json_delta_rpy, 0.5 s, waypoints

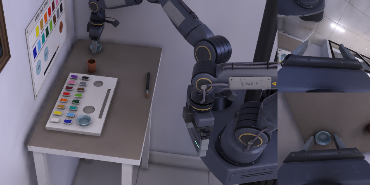R 446 -666 24, 7 -2 -100, 34 94 0, 67. L 261 240 270, 0 0 -100, 0 100 0, 110. Base. Camera 643 1154 1209, -17 -76 -62, -98 20 3

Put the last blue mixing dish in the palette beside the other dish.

{"right": {"position": {"x": 0.1, "y": -0.7, "z": 4.3}, "rotation": {"roll": 0.0, "pitch": -0.1, "yaw": 0.0}, "grip": 0.45}, "left": {"position": {"x": -0.1, "y": 0.1, "z": 0.0}}}
